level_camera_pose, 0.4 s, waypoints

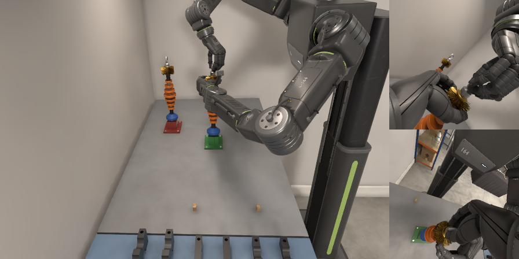R 62 318 1051, -18 98 12, 83 21 -51, 12, tips 12 26 105, 17 52 106, 3 50 106, -11 51 103, -23 52 92. L 52 365 1038, 48 9 87, 88 1 -48, 49, tips 13 -8 105, 17 -70 106, 3 -70 106, -10 -70 102, -24 -67 92. Base. Camera 663, -2 49 87, 100 4 0
R515580513482598512583521449012t500500500i500500500m500500500r500500500l500500500 L513591509548509587588501452049t500500500i500500500m500500500r500500500l500500500 B500500500

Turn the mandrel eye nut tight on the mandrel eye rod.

R516579510502598522494522403000t501507499i500492500m500496500r501496499l500491500 L513591510548509588588501452034t500478497i499512499m500506499r500504500
